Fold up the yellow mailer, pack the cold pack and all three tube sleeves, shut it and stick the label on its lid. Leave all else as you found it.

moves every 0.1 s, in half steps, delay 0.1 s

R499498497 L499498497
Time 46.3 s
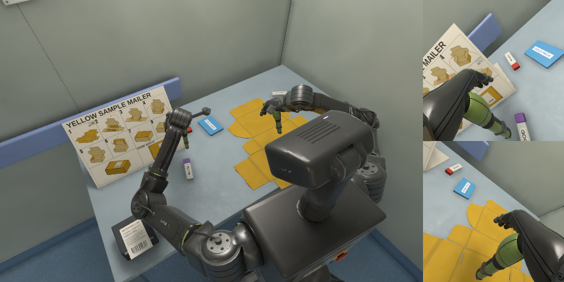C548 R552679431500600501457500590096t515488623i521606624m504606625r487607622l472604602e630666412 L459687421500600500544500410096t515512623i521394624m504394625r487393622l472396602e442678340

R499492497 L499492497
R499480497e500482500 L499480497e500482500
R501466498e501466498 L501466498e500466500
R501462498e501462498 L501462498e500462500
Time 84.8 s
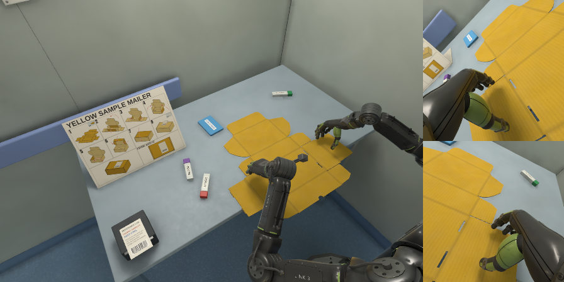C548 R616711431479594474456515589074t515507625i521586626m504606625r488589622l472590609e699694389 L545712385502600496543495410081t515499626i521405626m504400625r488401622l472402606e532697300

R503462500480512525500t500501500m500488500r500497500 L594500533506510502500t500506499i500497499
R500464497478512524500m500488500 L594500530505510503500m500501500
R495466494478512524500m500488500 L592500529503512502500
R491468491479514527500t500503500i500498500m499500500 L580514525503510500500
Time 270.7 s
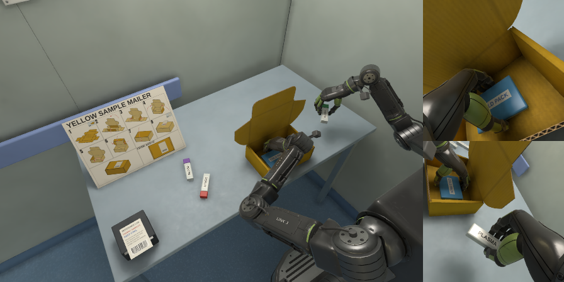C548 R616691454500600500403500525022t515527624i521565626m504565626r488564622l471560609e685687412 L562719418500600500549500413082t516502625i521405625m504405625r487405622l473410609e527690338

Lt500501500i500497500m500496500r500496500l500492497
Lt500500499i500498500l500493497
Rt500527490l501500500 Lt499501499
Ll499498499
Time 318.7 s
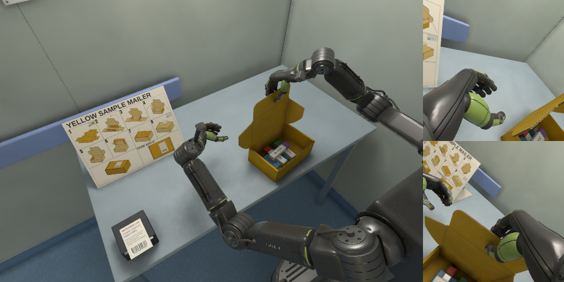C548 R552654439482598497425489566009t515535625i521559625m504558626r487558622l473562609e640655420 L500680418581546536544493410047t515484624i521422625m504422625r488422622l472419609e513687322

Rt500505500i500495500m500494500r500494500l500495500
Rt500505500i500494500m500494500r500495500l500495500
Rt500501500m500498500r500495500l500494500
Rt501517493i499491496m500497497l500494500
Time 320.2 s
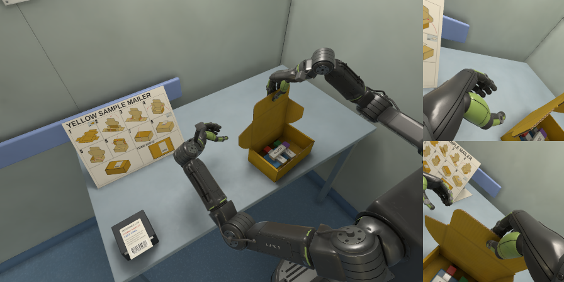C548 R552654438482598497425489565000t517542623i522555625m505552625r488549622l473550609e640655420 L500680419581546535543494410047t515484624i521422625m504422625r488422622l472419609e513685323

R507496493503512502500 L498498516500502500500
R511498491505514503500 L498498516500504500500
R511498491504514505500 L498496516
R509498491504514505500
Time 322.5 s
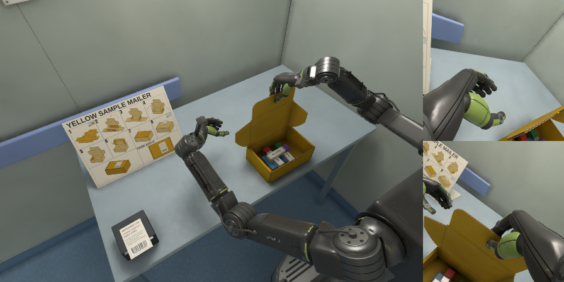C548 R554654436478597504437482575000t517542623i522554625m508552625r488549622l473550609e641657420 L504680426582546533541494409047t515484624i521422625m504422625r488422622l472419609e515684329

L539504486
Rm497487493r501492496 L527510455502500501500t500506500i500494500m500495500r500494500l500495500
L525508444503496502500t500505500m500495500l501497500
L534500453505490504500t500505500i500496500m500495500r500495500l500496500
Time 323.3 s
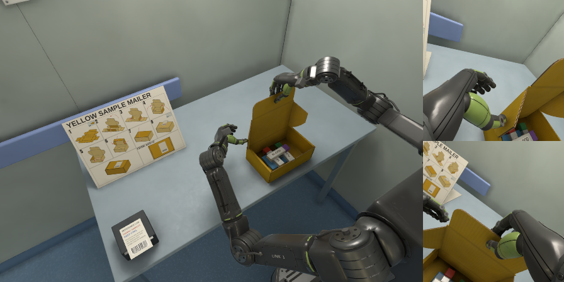C548 R554654436478597504437483575000t517542624i522554625m508552625r487549622l473550609e641657420 L520682415576547545551500414062t515490624i521414625m504413625r487413622l472412610e521701312

Rm499488494 L556498515t500490499i499505500m500502499
Rm502493497 L549498521t502477497i499511500m500505499r500505500l500505500
L542498520t503464492i499517498m500508499r500505500l500504500
Rm501491495 L533498519t504463488i500520496m500512498r500506500l500506500
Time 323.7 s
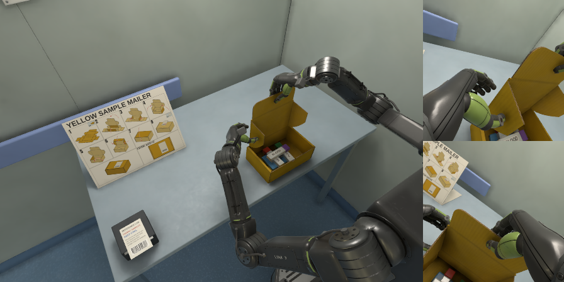C548 R553654436478597504436482575000t517542623i522554625m503552625r487549622l473550609e641657420 L531682419576547546551501414043t515478623i520423625m504418625r487418622l473417609e524703315

L526496519t503473490i500516496m500512498r500508500l500507500
L521496515t502489496i500509498m500507499l500506500
L515496510500500500500t502490498i500514497m500509500r500510500l500509500
L510496507t502491498i500515496m500508499r500508500l500508500
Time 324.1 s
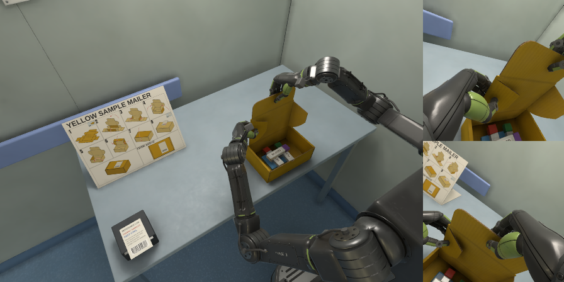C548 R553654437478597504437482575000t517542623i522555625m503552625r487548621l473550609e641657420 L536682422575547546552501415004t516453616i520436623m504431623r487427622l472425609e526703317

L507498507t503489496i500515496m500507499r500507500l500507500
Rt502537477i497474486 L509498509t503485494i500517495m500506499r500506500l500506500
L509498509t504483492i499518494m501506499
L509500509t504481491i499519493m501507498r500503499l500503500
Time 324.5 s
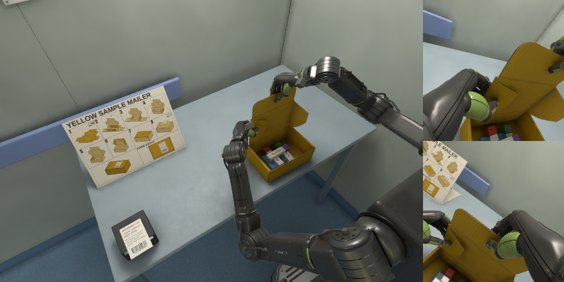C548 R554654437478597504437482576000t516542623i521555625m503551625r487548621l473550609e642657420 L535681423575547546552501415001t515453618i521438624m504437623r487436622l472435609e526703318

L507500510t504479489i499520492m500508497r501507498l500503500
L507500510t505477488i500521492
L510502510t505476486i500521491m500508497
L510502510t505475486
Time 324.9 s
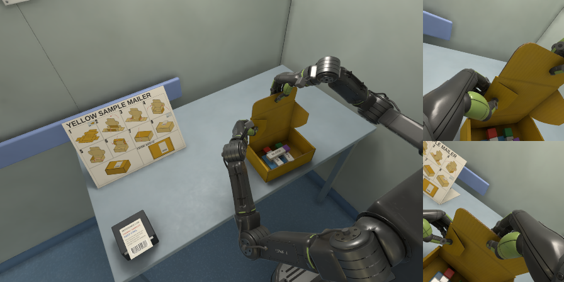C548 R554654437478597505437482576000t516542623i521555626m503551624r487547621l473550609e642657420 L535681424575547546552501415000t515454619i520439624m504438623r488439622l472438609e526702319

L512502511
L512502511
Ri498473485m501492496r502494497
hold
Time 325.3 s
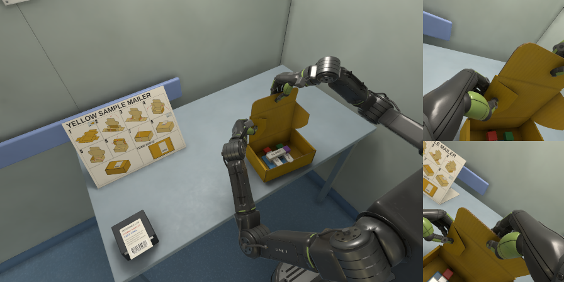C548 R554654437478597505438482576000t516542623i521555626m503551624r487546620l473550609e642657420 L535681426575547547552501415000t515453619i520439624m504438624r488438622l472438609e526702320

hold
Li500522490m501509496r500506498
L512502501
L509502494
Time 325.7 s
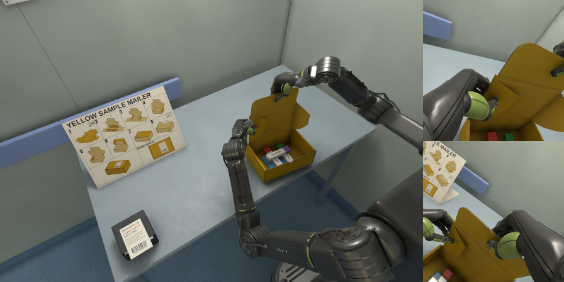C548 R554654437478597505438482576000t516542623i520555626m503551624r488546621l473550609e642657420 L535681426575547547552501415000t515453619i520439624m504438624r488438622l472438609e526702320

L505502489
L502502487
Rt501537478i499472484m502493497r501495497 L499502487
hold
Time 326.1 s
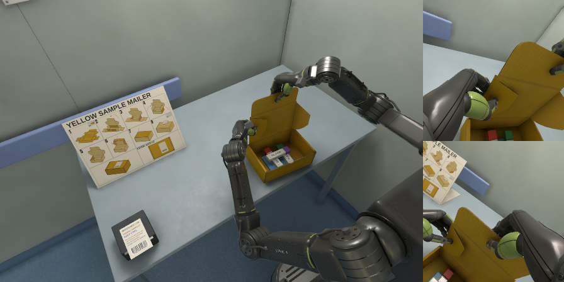C548 R554654437478597504437483576000t516542623i520555625m503551624r488547621l473550609e641657420 L535681424575547546552501414000t515453619i520439624m504438624r487438622l472438609e526703318

Lt505477487i500523490
hold
hold
R506506485515500506500e521512505
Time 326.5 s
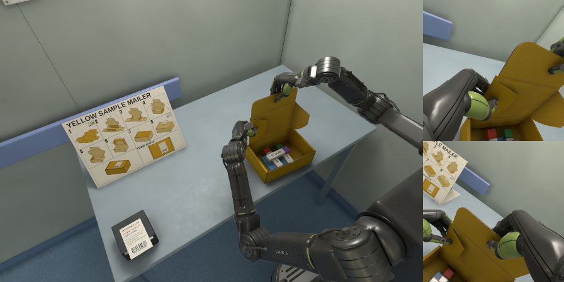C548 R554654437478597504437483576000t516542623i520555625m504551625r488547621l473550609e641657420 L535681423575546546552501414000t515453619i517439624m504438624r487438622l472438609e526703318

R511506471528500513500
R514508466534500514500
R513512468534500515500t501536478m501491495r501495497
R511516471534500515500
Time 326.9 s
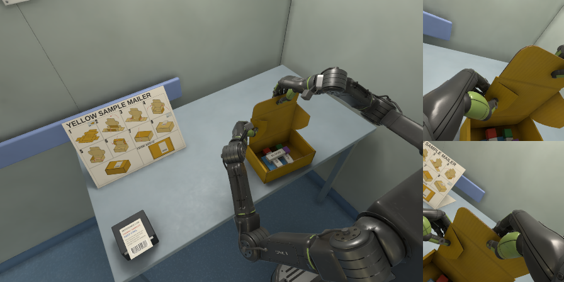C548 R556654432469592524440462570000t516543623i520555625m504551625r488547621l473550609e648663421 L535681423576546546551501414000t515454620i517440624m504439624r487438622l472438609e526703318

R510518475533498516500
R509524477533498516500 Lt506474485
R509528477534500515500t500535479i498470483
R508534479534500515500
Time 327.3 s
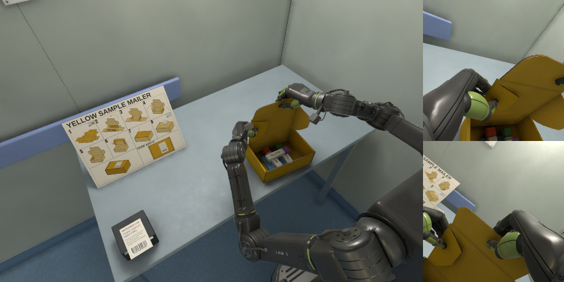C548 R558655428458578546446438557000t516544623i520556626m504552625r488548621l473550609e654670420 L535681422576546546551501414000t514455620i517441624m504439624r487438622l472438609e525703318

R508538481532500513500
R506544485532500513500e531542488
R505544489531500512500t499527486i498477488m500492496r501496498
R503534495517500507500t499510496i499492497m500497499r500499499
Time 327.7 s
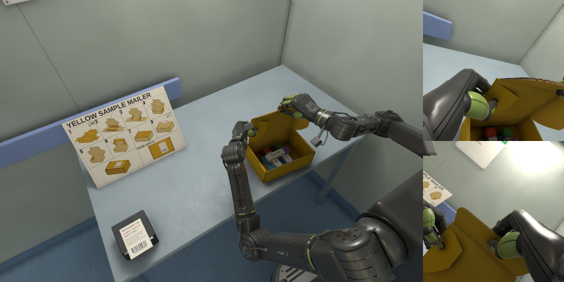C548 R559659425450558564455419538000t516543623i521556626m504552625r488548621l473550609e659678418 L535681423576546546551502414000t514454620i517440624m504439624r487438622l472438609e525703318

R500522500504500501500t500500499i500502500m500501500r500501500l500501500
Rt500498499i500504500m500504500r500503500l500504500
Rt500496500i500505500m500505500r500505500l500505500
Rt499482501i500515500m500514500r498523500l499518500
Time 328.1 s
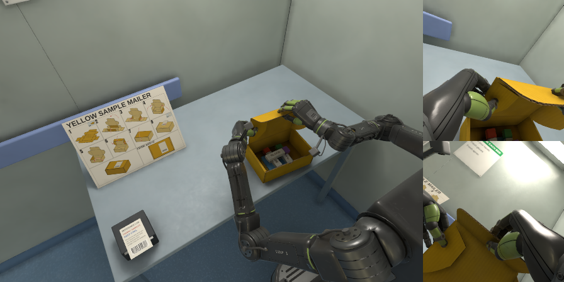C548 R559662424449553567457416533002t516541623i521560626m504556625r488551621l473552609e660680418 L535681423576546546551501414000t514454620i517440624m504439624r487438622l472438609e525703318

Rt499471502i499524499m501528500r499532500l500525501
Rt499469501i499536496m501535497r501533500l499529500
Rt499479500i499530495m501529497r502518500l500523498 Lt506476486i503522489m500509495
Ri500520495m500510499r501509500l501513498
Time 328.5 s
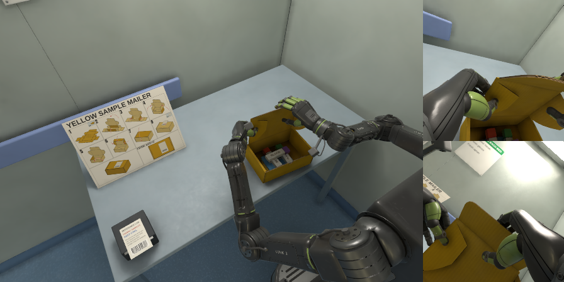C548 R559663425449554567456417534067t515510625i520594624m505590624r487586621l472583610e660680417 L535681423576546546551501414000t514454620i517440624m504439624r487438622l472438609e525703318

Ri501498501m499498502l501506499 Li501521490
Ri501488504m499494502l501502499 Li497518492
Ri501487504l501501500
Ri500493502
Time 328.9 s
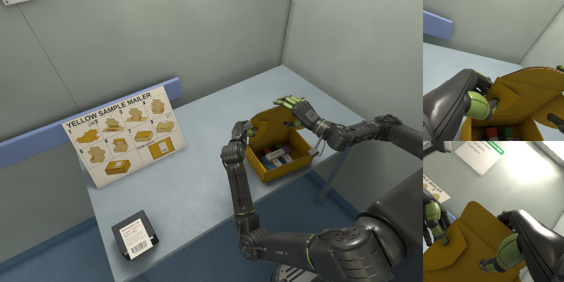C548 R559663424449554567456417534075t515503624i521596624m504592625r488591621l473591608e660680417 L535682423576547546552501414000t517454620i522440624m504439623r487438622l472438609e525703318

R505498496i500495501 Li499520491
R515488476494500498500
R523476455487500493500i500496500l499500500
R528468441486500492500 Li495518492
